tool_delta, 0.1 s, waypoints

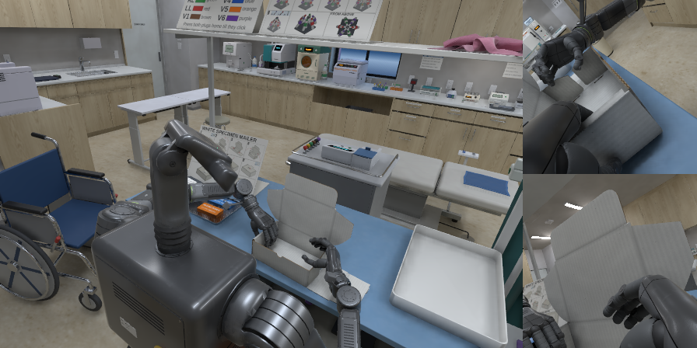R 196 693 814, -66 27 70, 50 -53 68, 45, tips 15 16 124, 21 76 126, 4 76 126, -12 77 122, -29 78 109. L 37 764 928, 12 99 -12, -72 17 68, 11, tips 16 -42 121, 21 -69 124, 4 -68 124, -12 -71 121, -27 -77 109. Base. Camera 788, 2 45 89, 100 -4 0

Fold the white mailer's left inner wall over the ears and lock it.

R499499501500501500499t500501501i500500500r500500500l500499500 L501499500500500500489t501492497i500506499m500500500r500501500l500500500 B500499500
